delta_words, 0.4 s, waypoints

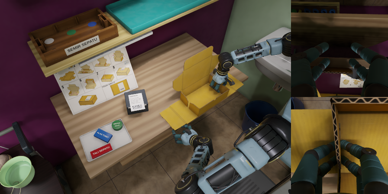R 373 1010 858, 0 100 0, -82 0 -57, 0, tips 17 -7 130, 19 6 130, -19 6 130, -19 -7 130. L 127 1054 596, -43 58 69, -84 3 -54, 41, tips 19 29 131, 19 -28 131, -19 -28 132, -19 28 131. Base. Camera 1786, -4 78 63, 100 5 0

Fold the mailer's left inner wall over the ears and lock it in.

R right 2 down 15 away 1 tipaway 0t502514493i500480490m500480489r500521488 L left 12 up 69 away 16 tipnear 9 cw 18 tipright 6 open 27t500513500i500486500m500483499r500513500 B500500500
